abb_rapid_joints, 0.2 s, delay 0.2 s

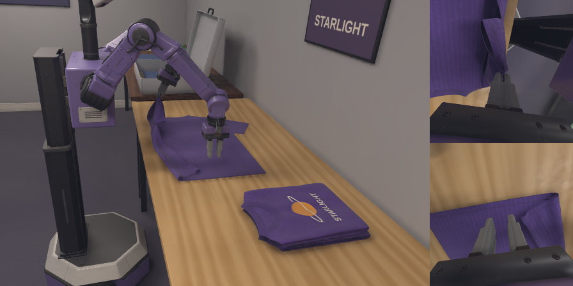R joints 150 14 -15 102 8 -52 -92, 481 -400 903, 0 0 -100, -100 0 0, 25. L joints 126 35 63 113 105 105 -59, 344 99 983, -42 0 -91, -91 0 42, 3. Torso joints 687. Base. Camera 117 -1516 1494, 28 86 -42, 96 -28 6
T_ROB_R: MoveAbsJ [149.6,14.4,-15.3,102.4,7.8,-52.1,-92.3], vmax, fine, tool0;
T_ROB_R: g_MoveTo 24.8;
T_ROB_L: MoveAbsJ [126.0,35.2,63.5,112.9,105.5,104.8,-59.1], vmax, fine, tool0;
T_ROB_L: g_MoveTo 2.8;
Set_torso [687.5];
Set_base [0.0,0.0,0.0];

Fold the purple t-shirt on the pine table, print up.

T_ROB_R: MoveAbsJ [149.6,14.4,-15.3,102.4,7.8,-52.2,-92.4], vmax, fine, tool0;
T_ROB_L: MoveAbsJ [119.7,29.4,60.2,100.2,104.5,107.1,-68.3], vmax, fine, tool0;
T_ROB_L: g_MoveTo 3.3;
Set_base [-0.1,0.0,0.0];
